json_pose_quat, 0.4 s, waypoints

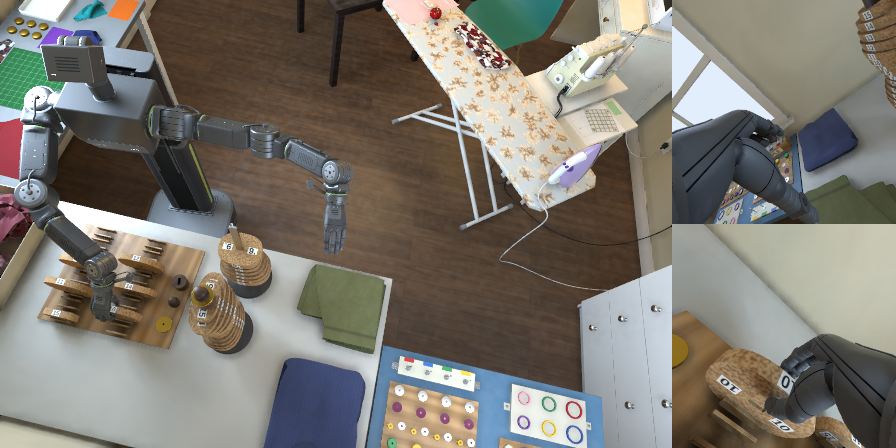R 639 80 116, 1 1 -100, 100 -9 1, 25, tips 13 20 105, 17 58 106, 4 58 105, -10 59 102, -23 60 92. L 400 756 417, 30 3 -95, -95 -9 -30, 81, tips 13 10 103, 18 -89 104, 3 -90 105, -11 -90 102, -24 -88 86. Base. Camera 891 741 1569, -43 3 -90, -11 99 8
{"right": {"position": [0.639, 0.080, 0.116], "rotation": [0.002, 0.738, 0.675, 0.006], "gripper": 0.025, "thumb": [0.013, 0.020, 0.105], "index": [0.017, 0.058, 0.106], "middle": [0.004, 0.058, 0.105], "ring": [-0.010, 0.059, 0.102], "little": [-0.023, 0.060, 0.092]}, "left": {"position": [0.400, 0.756, 0.417], "rotation": [0.112, -0.729, 0.667, -0.104], "gripper": 0.081, "thumb": [0.013, 0.010, 0.103], "index": [0.018, -0.089, 0.104], "middle": [0.003, -0.090, 0.105], "ring": [-0.011, -0.090, 0.102], "little": [-0.024, -0.088, 0.086]}, "base": [0.000, 0.000, 0.000]}

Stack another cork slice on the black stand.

{"right": {"gripper": 0.004, "thumb": [0.013, 0.023, 0.104], "index": [0.017, 0.052, 0.105], "middle": [0.004, 0.054, 0.105], "ring": [-0.010, 0.050, 0.102], "little": [-0.023, 0.051, 0.092]}}
